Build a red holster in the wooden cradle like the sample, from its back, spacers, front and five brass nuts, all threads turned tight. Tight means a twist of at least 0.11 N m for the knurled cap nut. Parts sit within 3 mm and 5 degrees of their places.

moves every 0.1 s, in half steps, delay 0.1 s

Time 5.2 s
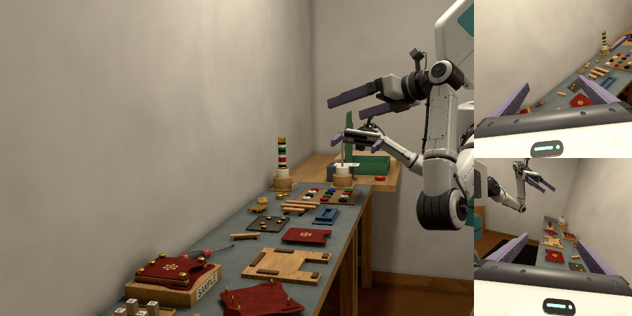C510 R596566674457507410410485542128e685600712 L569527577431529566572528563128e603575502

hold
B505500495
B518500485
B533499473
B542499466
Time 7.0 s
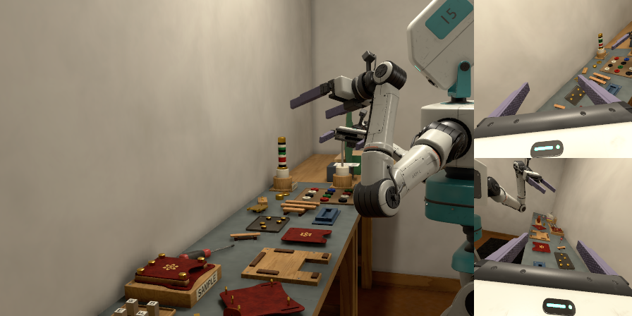C510 R588566696446507416416485552128e682600724 L549529602438534570578527556128e575574523

L471532481485480478500
L469534477482478478500
L469536474482476478500
L469538469482472478500
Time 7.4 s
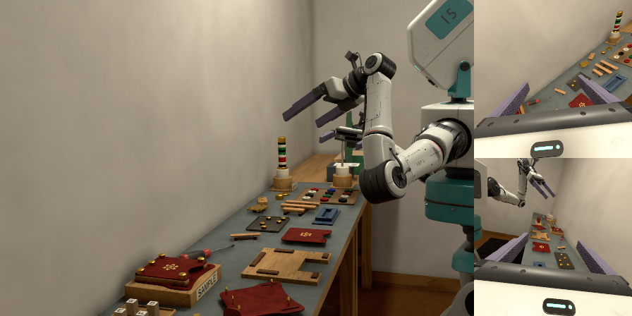C510 R588566696446507416416485552128e682600724 L542537598435553554572522566128e577563518

L468542462479470478500
L466546454478466477500
L466550449479464478500
L465556440481462479500
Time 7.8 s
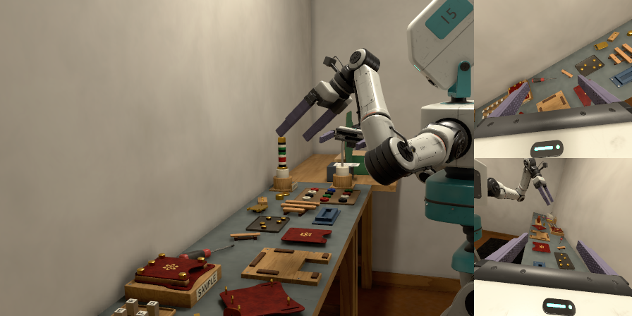C510 R588566696446507416416485552128e682600724 L534546588436571528558521579128e579551515

L467560433484462479500
L474552440488470483500
L481542453492476488500
L484536458495480490500
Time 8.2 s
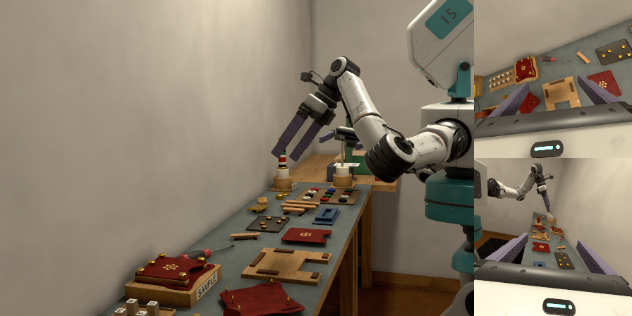C510 R588566696446507416416485552128e682600724 L528558575442582504540523589128e579550515

Re500500500 L487534461497482492500e504518496
L489530465498484493500e510510493
L492526468497486494500e512508487
L493524469498488496500e512512490
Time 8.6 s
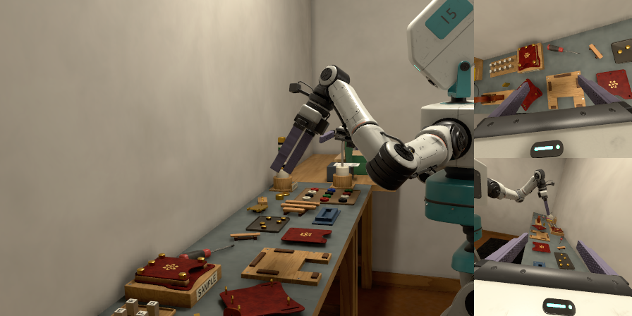C510 R588566696446507416416485552128e682600724 L525565567447585496529523593128e580554514

L493524472500490494500e511516491
L492524471500488494500e510514493
L490538455501482493500e515528490
L486556435504476493500e528542485
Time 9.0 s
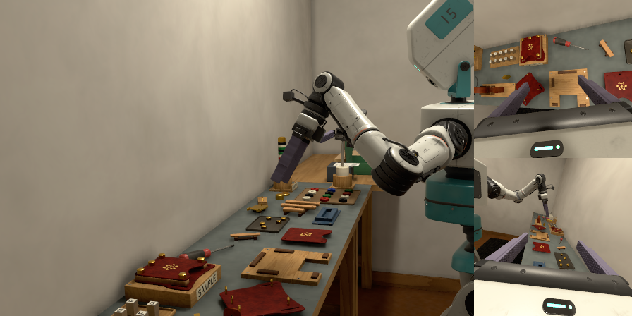C510 R588566696446507416416485552128e682600724 L523571560452587491521522595128e583557512

L486566424507474493500e535556486
L489566421508474494500e541552486
L490566423510474495500e546542483
L493562425510474498500e550530481
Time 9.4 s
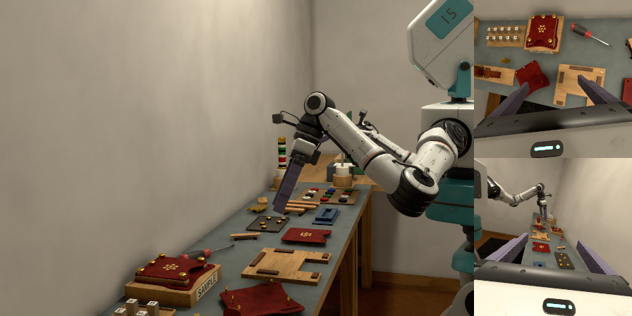C510 R588566696446507416416485552128e682600724 L520586543459590488503515599128e590567509

L492558430508478500500e546530486
L493554434509480503500e539532493
L494550439509482503500
L494546442507482504500
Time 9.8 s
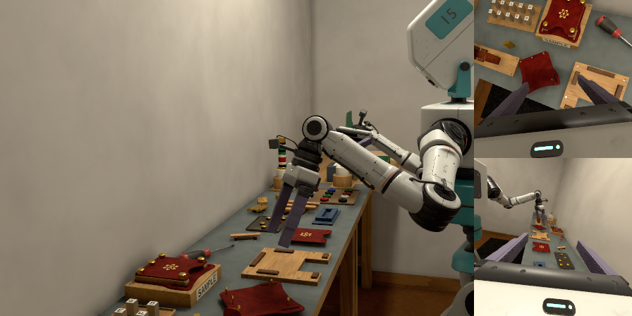C510 R588566696446507416416485552128e682600724 L518599528461591488486507599128e600575506

L494544448506484503500
L494540454506488503500
L493536458504490504500
L494532462503490506500
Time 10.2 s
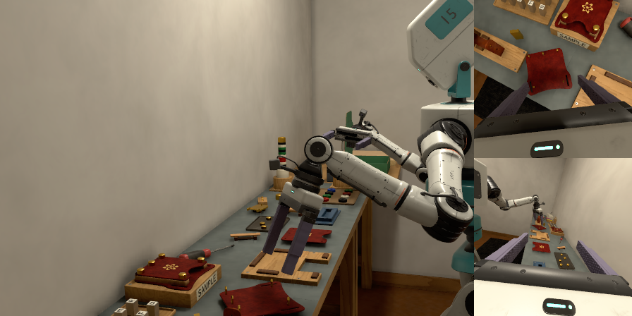C510 R588566696446507416416485552128e682600724 L517608516461591489475502597128e607581506

L498520476502492504500
L500508492
hold
L499500501
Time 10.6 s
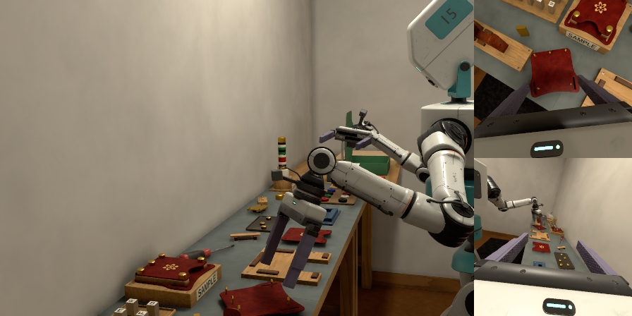C510 R588566696446507416416485552128e682600724 L516612512459591488471500596128e610584506

hold
L500512500
L500530500499502499500
L500538500
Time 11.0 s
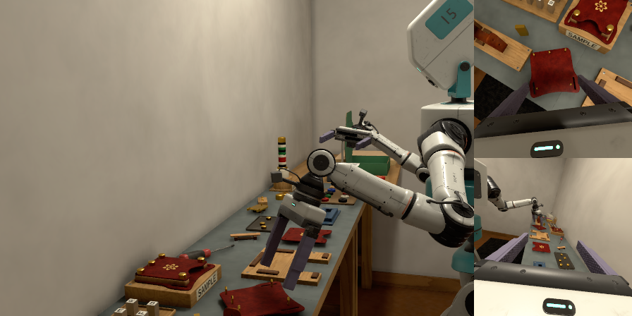C510 R588566696446507416416485552128e682600724 L516614512459591488471500596128e610584506

L499534501
L500528500
L500524500
L500514500
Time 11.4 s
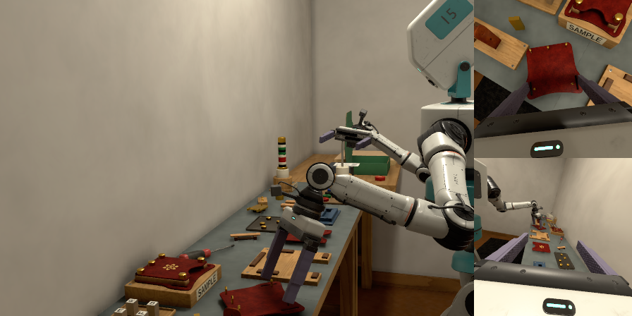C510 R588566696446507416416485552128e682600724 L516621512460591488472501596128e612586506

L500504500
hold
hold
L500500500500500500464
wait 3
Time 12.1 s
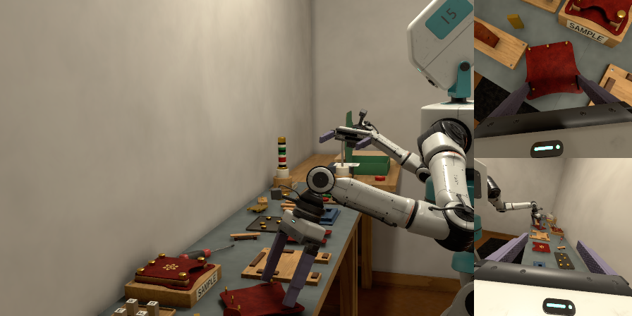C510 R588566696446507416416485552128e682600724 L516622512460591488472501596122e613586506

hold
hold
L500492500
L500470503
L503454511500504500500
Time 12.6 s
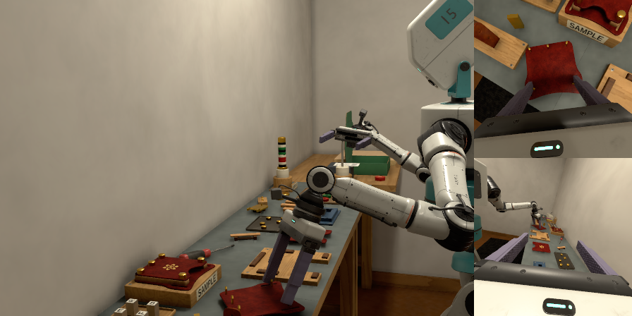C510 R588566696446507416416485552128e682600724 L516622512460591488472501596106e613586506

L514458535500514500500
L523472554500522500500
L528486567500524500500
L531496573500528500500
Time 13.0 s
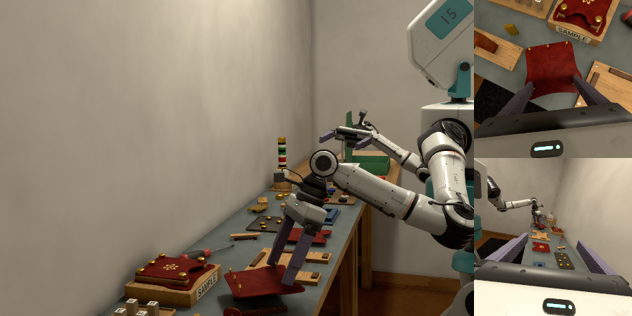C510 R588566696446507416416485552128e682600724 L519613519459591491481501598106e612585506

L532498577500530500500
L532498577501530499500
L531500575501528499500
L529500571503526500500e507500498
